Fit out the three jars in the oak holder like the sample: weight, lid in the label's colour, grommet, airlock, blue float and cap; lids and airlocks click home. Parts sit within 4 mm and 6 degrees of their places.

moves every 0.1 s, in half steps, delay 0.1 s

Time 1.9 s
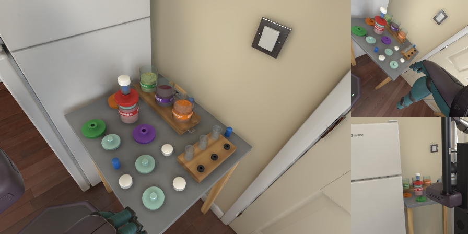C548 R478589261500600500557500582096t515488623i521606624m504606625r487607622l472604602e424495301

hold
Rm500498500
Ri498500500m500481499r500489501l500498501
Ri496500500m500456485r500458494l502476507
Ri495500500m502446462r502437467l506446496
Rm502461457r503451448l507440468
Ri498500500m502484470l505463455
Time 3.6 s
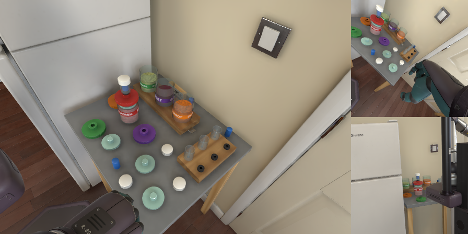C548 R483595273500600500560500580032t515514624i515578625m506544574r490540566l479539560e422495304

R528564574500510500500t500502500i500497500m500499500r499500500l500501500e520512530
R526566573499512498500t500504499i500494499m500500501r499500500e525516531
R527568570500512497500t499496501i499505501m500500501r500500501
R526570568502512499500r501500500
R525572564502512499500
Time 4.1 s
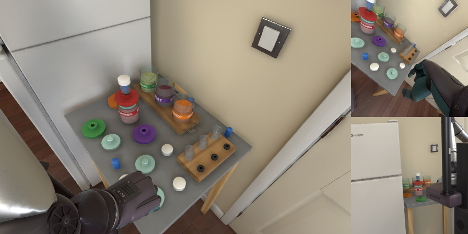C548 R489608288500600500566500575025t515519624i515574625m506543574r490540566l478540560e427498310

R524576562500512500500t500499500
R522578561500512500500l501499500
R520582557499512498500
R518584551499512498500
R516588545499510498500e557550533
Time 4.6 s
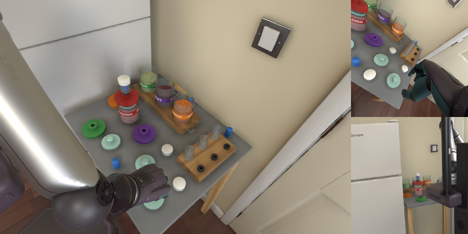C548 R493624299500600500572500570026t515518624i515575625m506543574r491540566l479539560e436504315

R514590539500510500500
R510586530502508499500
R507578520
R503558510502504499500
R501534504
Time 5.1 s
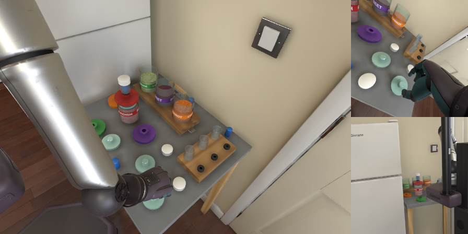C548 R496640305500600500575500566026t515518624i515575625m506543574r491540566l479539560e447515320

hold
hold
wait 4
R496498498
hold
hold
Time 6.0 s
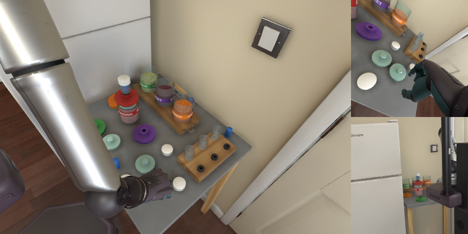C548 R495642305500600501576500566026t515518624i515575625m506543574r491540566l479539560e448516320

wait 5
R500490510500502500500
R502482523500504500500
R505484546499508498500
R504492562499510498500
R504506562500510500500
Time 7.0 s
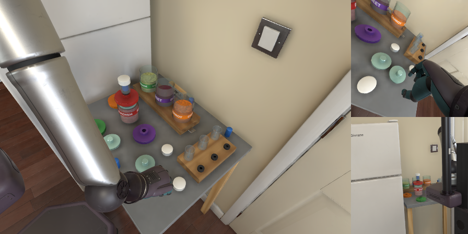C548 R496640310500600500577500564026t515518624i515575625m506543574r491540566l479539560e445514323

R502514550
R501514529500504500500
R501508514
hold
hold
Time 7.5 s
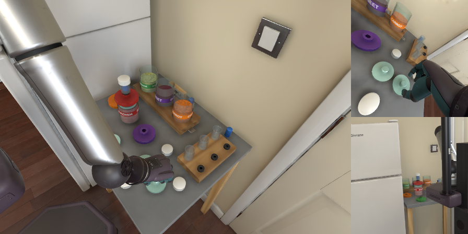C548 R497642317500600500580500561026t515518624i515575625m506543574r491540566l479539560e443515326

hold
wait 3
R499510498t500505500i500495500
R499520498
R499530498t500505500i500495500
R499530498t500504500i500495500
